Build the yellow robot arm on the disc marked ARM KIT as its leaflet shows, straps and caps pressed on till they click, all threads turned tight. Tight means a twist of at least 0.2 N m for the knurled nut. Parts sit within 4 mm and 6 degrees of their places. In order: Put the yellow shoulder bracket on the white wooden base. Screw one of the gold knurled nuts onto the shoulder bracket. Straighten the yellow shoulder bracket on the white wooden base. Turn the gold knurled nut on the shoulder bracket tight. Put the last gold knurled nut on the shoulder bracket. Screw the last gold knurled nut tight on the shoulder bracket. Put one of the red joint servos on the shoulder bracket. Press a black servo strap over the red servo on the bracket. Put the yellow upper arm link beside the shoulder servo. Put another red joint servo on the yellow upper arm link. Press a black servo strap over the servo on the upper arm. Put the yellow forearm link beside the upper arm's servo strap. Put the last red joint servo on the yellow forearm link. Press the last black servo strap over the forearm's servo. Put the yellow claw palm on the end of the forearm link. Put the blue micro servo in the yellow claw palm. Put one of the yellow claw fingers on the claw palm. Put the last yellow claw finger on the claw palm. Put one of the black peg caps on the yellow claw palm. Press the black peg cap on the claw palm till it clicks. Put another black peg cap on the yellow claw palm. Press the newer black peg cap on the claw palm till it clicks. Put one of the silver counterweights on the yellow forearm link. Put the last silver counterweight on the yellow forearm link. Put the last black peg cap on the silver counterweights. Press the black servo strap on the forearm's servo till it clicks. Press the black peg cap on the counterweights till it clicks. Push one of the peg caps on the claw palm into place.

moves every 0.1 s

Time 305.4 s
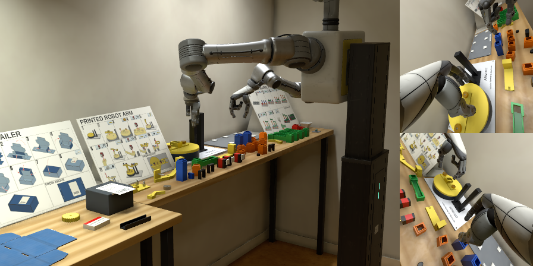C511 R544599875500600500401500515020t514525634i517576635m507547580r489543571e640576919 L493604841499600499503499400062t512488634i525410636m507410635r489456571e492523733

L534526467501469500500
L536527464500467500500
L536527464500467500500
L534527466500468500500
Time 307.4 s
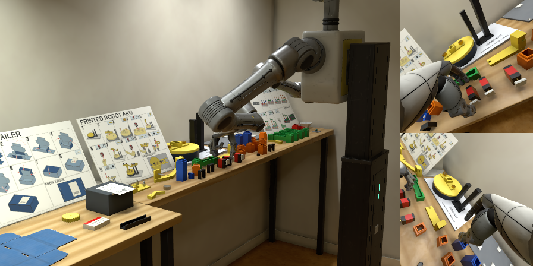C511 R544599875500600500401500515020t514525634i517576635m507547580r489543571e640576919 L523633811500600500585500448062t512488634i525410636m507410635r489456571e512572715

L501511500
L500509500500500501500
L500506500
L501503500t501497500i500501500m500502500
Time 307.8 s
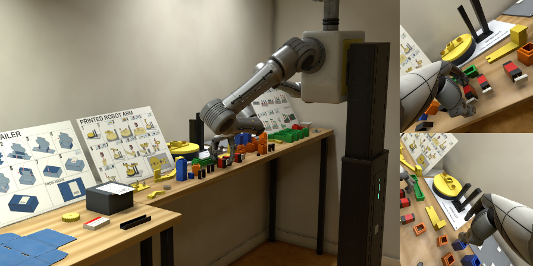C511 R544599875500600500401500515020t514525634i517576635m507547580r489543571e640576919 L522637811500600500585500448062t512488634i525410636m507410635r489456571e514574715

L502502500t501493500i500505500m500505500
Lm500505500
L501500499i500505500m500505500
Lt501497500i500505500m500505500
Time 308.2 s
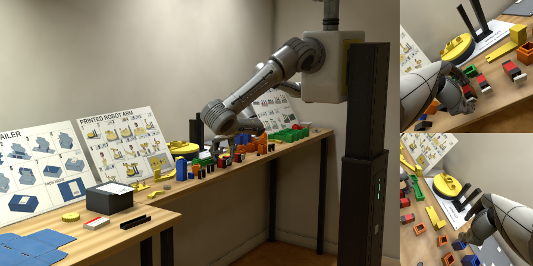C511 R544599875500600500401500515020t514525634i517576635m507547580r489543571e640576919 L523638811500600500585500448050t513482634i525416636m507416635r489456571e514575715

Lt500497500i500506500m500505500
Lt500501500i500501500m500501500
Lt501488499i500505499m500505499r500500499
Lt502475495i499511498m500510497r500500497
Lt503466491i498515497m499515495
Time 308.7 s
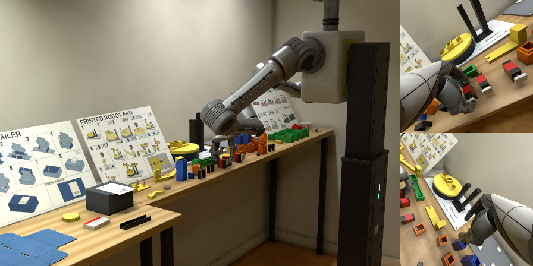C511 R544599875500600500401500515020t514525634i517576635m507547580r489543571e640576919 L523638811500600500585500448046t514480634i526418636m507418635r489456570e514575715

Lt503468491r500500497
Lt503467491i498518496m499517495r500500497
Lt503467491r500500497
L501499501t503467491i499518496r500499497
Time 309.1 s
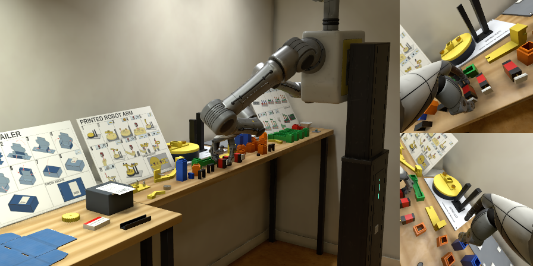C511 R544599875500600500401500515020t514525634i517576635m507547580r489543571e640576919 L523638811500600500585500448045t514479634i525419635m506419635r489456566e514575715

Lt503467490r500499497
Lt503467490r500499497
Lt503467490r500499497
Lt502467490
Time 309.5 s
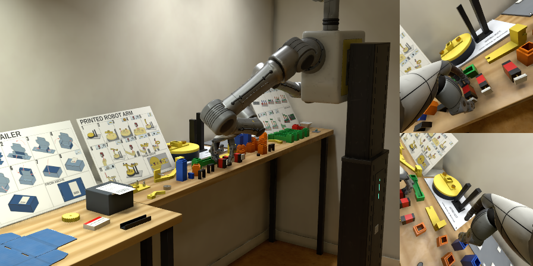C511 R544599875500600500401500515020t514525634i517576635m507547580r489543571e640576919 L523638811500600500585500448045t514479634i525419635m506418635r489455562e514575715

Lt502467490r500499498
L501494500t502467490e496496503
L501486500t502467490r500499499e493492503
L494477504t502467490
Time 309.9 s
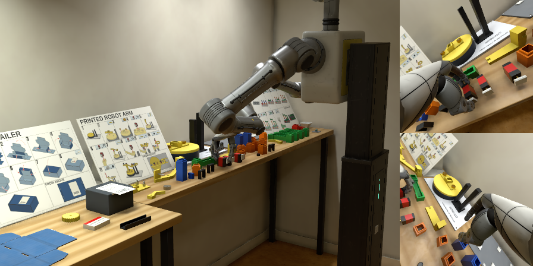C511 R544600875500600500401500515020t514525634i517576635m507547580r489543571e640576919 L523635811500600500585500448044t514479634i525419635m506418635r489454560e513573716

L484468510t502467490
L471466518500501500500t502467490
L458469526500502500500t502467490e478470517
L451473531500503500500t502467490e478469521
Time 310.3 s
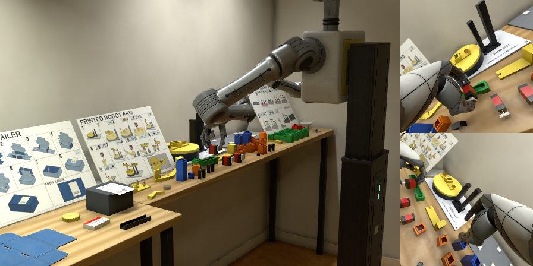C511 R544599875500600500401500515020t514525634i517576635m507547580r489543571e640576919 L511622819500600500585500447044t514479634i525419635m506418635r489453560e505564720

L448474533500502500500t502467490e481472522
L448476532500502500500t502467490e484476523
L449477531500503500500t502467490e487479524
L453482529t502467490e490484523
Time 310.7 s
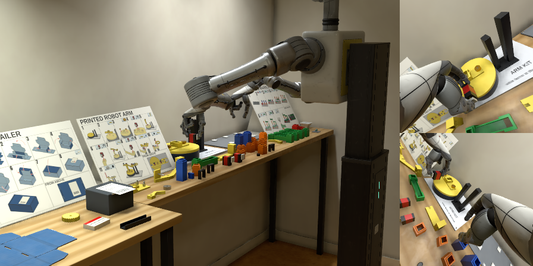C511 R544600875500600500401500515020t514525634i517576635m507547580r489543571e640576919 L488613833501600499582499443044t514479634i526419635m506418635r489453560e498553730

L459488525501502501500t502467490e493489523
L468495520t502467490e496495519
L476501515501501501500t502467490e498500516
L485506509t502467490e500504511
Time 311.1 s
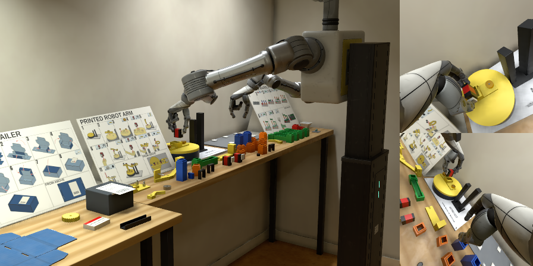C511 R544600875500600500401500515020t514525634i517576635m507547580r489543571e640576919 L473610843501600499581499441044t514479634i525419635m506418635r489453560e496549738

L494509503t502467490e501505507
L500509500t501467490e502506503
L501506499t501467490
L501504500t501467490
